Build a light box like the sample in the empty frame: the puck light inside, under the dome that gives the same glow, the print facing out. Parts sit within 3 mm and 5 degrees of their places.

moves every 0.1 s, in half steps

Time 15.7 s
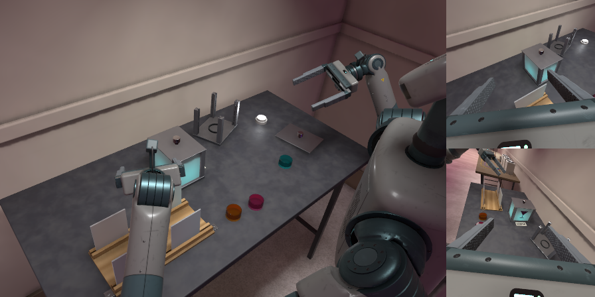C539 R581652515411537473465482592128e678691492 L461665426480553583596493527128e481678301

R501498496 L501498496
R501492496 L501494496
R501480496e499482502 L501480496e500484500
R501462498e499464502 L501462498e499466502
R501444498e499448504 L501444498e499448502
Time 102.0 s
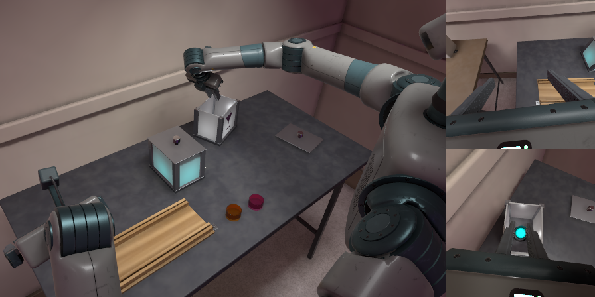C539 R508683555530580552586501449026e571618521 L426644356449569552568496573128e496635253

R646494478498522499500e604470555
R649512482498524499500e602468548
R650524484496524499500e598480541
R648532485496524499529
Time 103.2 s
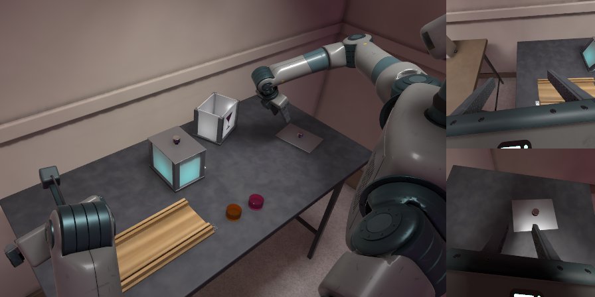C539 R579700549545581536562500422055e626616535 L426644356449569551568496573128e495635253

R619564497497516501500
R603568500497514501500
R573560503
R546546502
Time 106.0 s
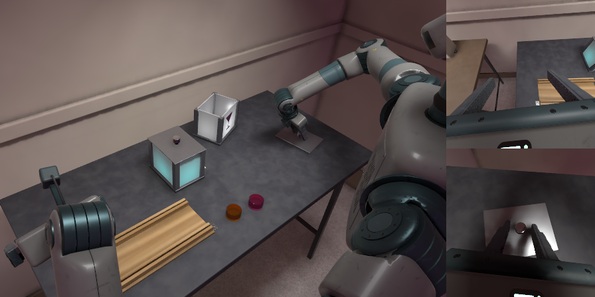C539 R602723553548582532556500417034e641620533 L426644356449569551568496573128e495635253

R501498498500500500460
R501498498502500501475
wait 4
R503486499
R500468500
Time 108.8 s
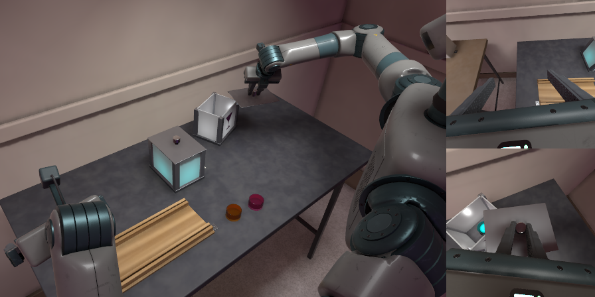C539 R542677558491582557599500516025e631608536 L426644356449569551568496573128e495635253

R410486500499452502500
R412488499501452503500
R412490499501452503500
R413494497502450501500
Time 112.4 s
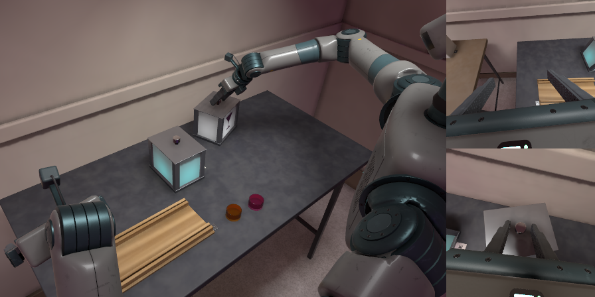C539 R508690558458582540570501572050e618613536 L426644356449569551568496573128e495635253

R506488496500500500530
R509476490
R518452485
R525430476
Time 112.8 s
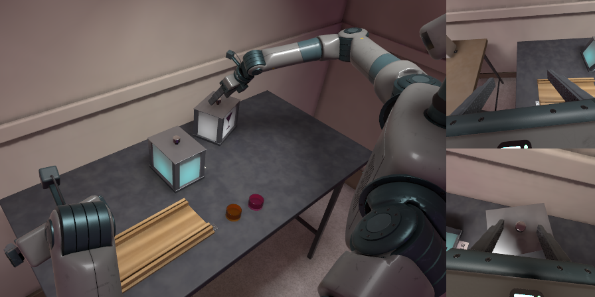C539 R509686556458582540570501572080e620612536 L426644356449569551568496573128e495635253

R533406471
R537394466e533460502
R537396466
R533404469
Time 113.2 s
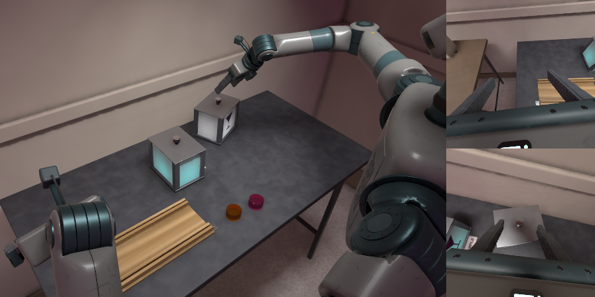C539 R515669551458582540570501572080e627606536 L426644356449569551568496573128e495635253

R527428475
R518450483
R511472491
hold
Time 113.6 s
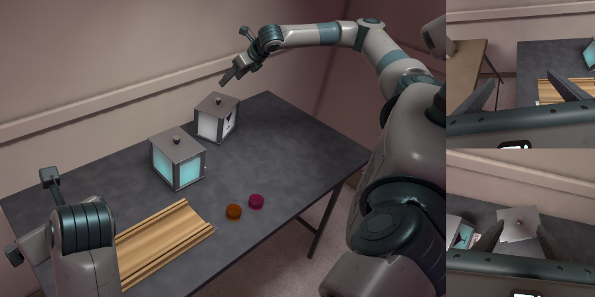C539 R518661548458582540570501572080e630603536 L426644356449569551568496573128e495635253

hold
hold
hold
hold
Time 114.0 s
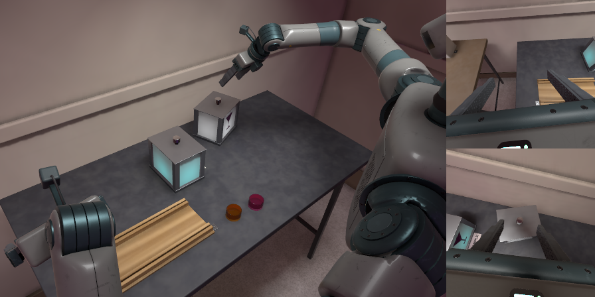C539 R518661548458582540570501572080e630603536 L426644356449569551568496573128e495635253

hold
hold
hold
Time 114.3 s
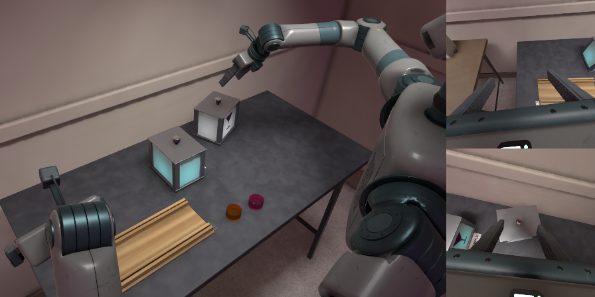C539 R518661548459582540570501572080e630603536 L426644356449569551568496573128e495635253

hold
hold
hold
hold
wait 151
done
